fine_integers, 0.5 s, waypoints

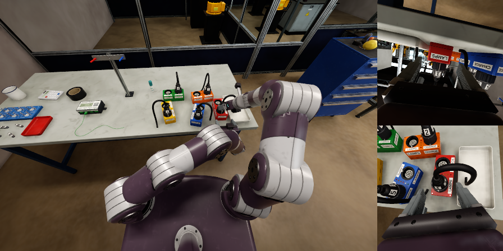R 548 -246 138, 59 18 -79, 29 -96 0, 76. L 485 -239 61, 94 1 -34, -2 100 -2, 87. Camera 15 -4 694, 58 -1 -82, -2 -100 0
54810,-24560,13754,-28556,-4192,-9815,7566,48520,-23925,6123,-334,19168,-120,8672

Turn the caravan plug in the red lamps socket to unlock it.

58157,-23318,9024,-28504,-3913,-9958,7566,54903,-23959,3609,-128,19196,-232,8673
